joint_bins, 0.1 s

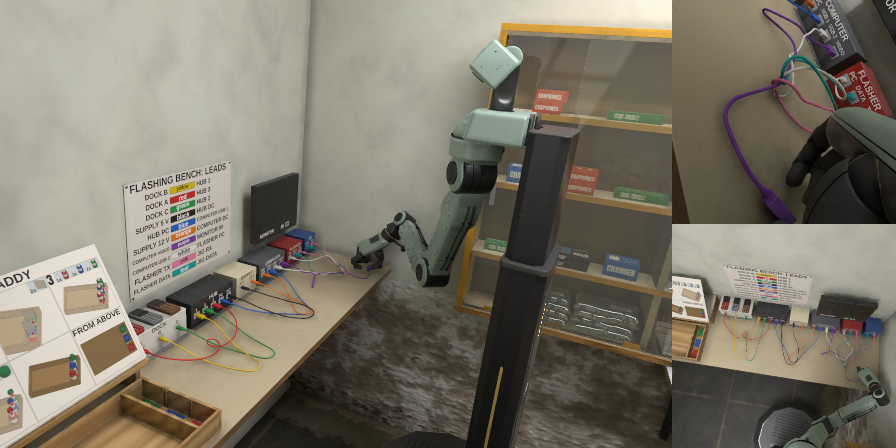R joints 49 18 90 36 -89 -89, 537 -334 5, 20 -24 -95, 77 64 0, 21, tips 22 28 128, 22 84 130, 8 52 89, -13 48 80. Torso joints 604. Base. Camera -286 1391 817, 47 -83 -31, -85 -51 7

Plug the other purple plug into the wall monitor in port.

129 126 136 128 127 136 27 128 128 128 128 127 128 128 128 128 128 128 128 128 128 128 128
